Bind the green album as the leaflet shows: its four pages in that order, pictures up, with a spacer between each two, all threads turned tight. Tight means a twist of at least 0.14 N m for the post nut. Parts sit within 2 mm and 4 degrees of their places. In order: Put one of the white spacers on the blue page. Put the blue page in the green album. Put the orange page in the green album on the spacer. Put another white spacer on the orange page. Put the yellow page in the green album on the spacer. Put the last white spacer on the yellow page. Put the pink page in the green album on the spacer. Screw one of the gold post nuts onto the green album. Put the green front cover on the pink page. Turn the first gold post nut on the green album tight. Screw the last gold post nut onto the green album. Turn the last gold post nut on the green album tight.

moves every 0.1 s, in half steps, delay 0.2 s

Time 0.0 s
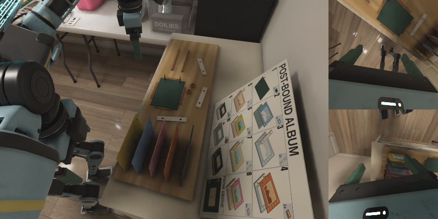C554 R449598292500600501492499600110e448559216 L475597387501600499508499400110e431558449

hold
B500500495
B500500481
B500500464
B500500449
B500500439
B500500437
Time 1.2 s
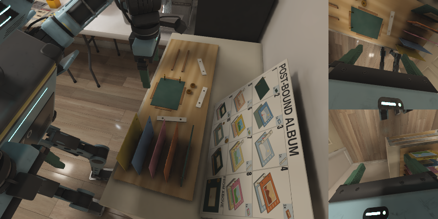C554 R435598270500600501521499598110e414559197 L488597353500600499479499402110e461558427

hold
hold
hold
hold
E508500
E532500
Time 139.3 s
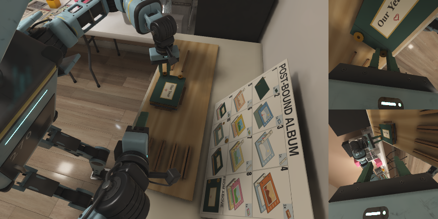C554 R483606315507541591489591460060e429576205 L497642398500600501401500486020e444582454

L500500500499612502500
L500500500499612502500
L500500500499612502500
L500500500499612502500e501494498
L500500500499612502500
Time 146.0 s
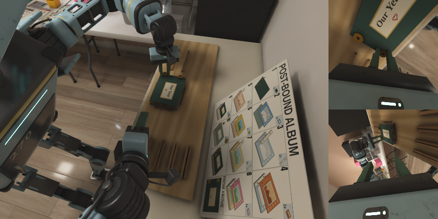C554 R483606315507541591489591460060e429576205 L497642398500600500400500498020e444582454

L500500500499600502500
L500500500499602502500e500500500
L500500500499602502500
L500500500499604502500
L500502500499602502500e501494498
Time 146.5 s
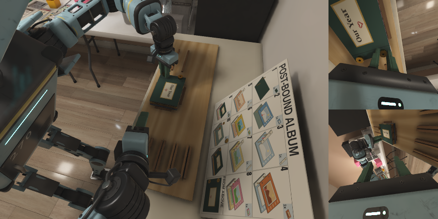C554 R483606315507541591489591460060e429576205 L497642398500600500440500580020e444582454

L500500500499602502500
L500500500499602502500
L500500500497604501500
L500500500497602501500
L500500500497602501500e501500498
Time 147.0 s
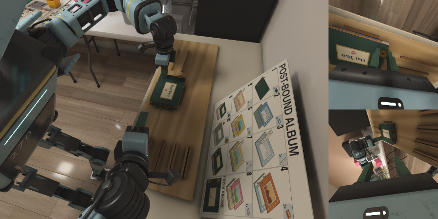C554 R483606315507541591489591460060e429576205 L497642398500600501531499595020e444582454

L500500500499604502500
L500500500499602502500
L500502500497602501500e497498501
L500502500497598501500
L500500500499578502500
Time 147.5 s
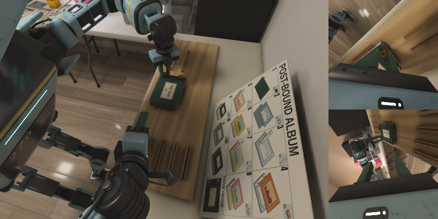C554 R483606315507541591489591460060e429576205 L497642398500600501596500529020e444583454

L500500500499556502500
L500500500499548502500
L500500500499546502500
L500500500500544500500
L500500500500544500500
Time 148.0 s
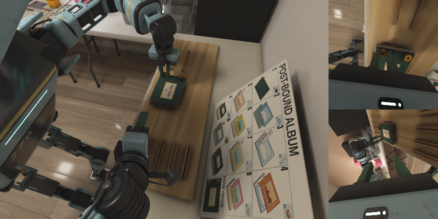C554 R483605315507541591489591460060e429576205 L497642398500600500593500463020e444583454

L500500500499544502500
L500500500499544502500e501494498
L500500500500544500500
L500500500502544501500
L500500500502544501500
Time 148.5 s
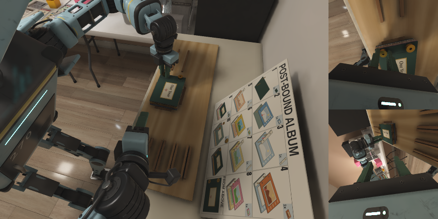C554 R483605315507541591489591460060e429576205 L497642398500600500570500428020e444583454

L500500500500544500500
L498500499499544502500
L498500499499544502500
L500500500500546500500
L500500500500544500500
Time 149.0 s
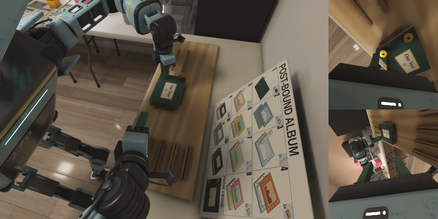C554 R483606315507541591489591460060e429576205 L497642398500600500535500406019e444583454

L500500500500532500500e501496498
L499500502499522502500
L498500499500518500500
L500500500500494500500
hold
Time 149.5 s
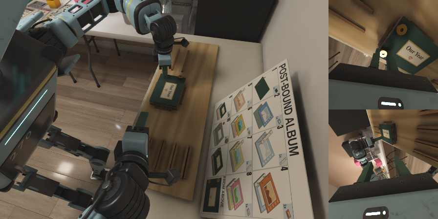C554 R483605315507540591489591460060e429576205 L497642398500600500503500400019e444583454

hold
hold
hold
L500500500501506498500
L500500500500514500500
hold
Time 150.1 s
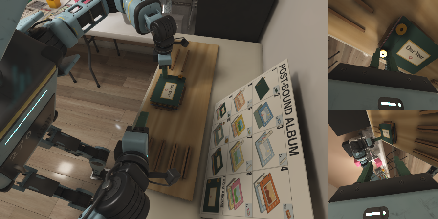C554 R483606315507541591489591460060e429576205 L497642398500600500505500400019e444583454

L500500500
hold
hold
L500500500500502500513
hold
hold
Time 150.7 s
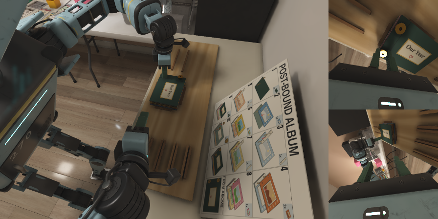C554 R483606315507541591489591460060e429576205 L497642398500600500500500400021e444583454

hold
L500492500
L500476500
L506456510
L516440527500500500503
L529432547
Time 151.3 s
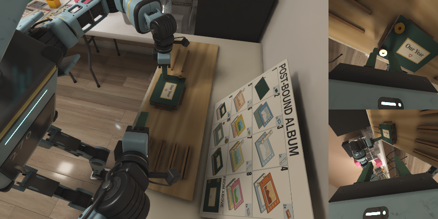C554 R483606315507541591489591460060e429576205 L497640398500600500499500400032e444583454

L536434564
L541442568
L540446566e499482497
L533454556
L523466540
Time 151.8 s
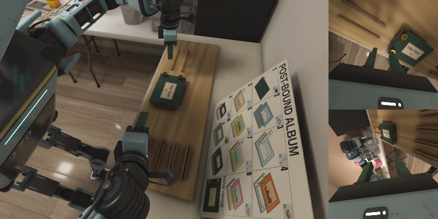C554 R483605315507540591489591460060e429576205 L505623411500600500499500400035e442581455

L512482521
L505494507
hold
hold
hold
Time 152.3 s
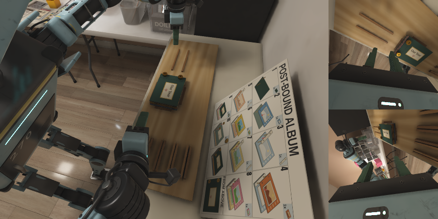C554 R483605315507541591489591460060e429576205 L510615421500600500499500400035e442578455

hold
hold
hold
hold
hold
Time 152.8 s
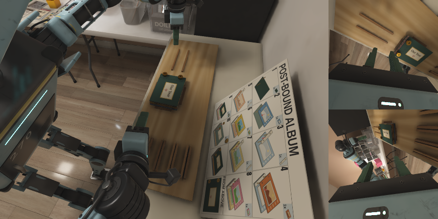C554 R483605315507541591489591460060e429576205 L510616421500600500499500400035e443578455

hold
hold
hold
hold
hold
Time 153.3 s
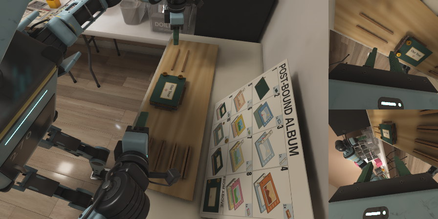C554 R483606315507541591489591460060e429576205 L510616420500600500499500400035e443578455

done
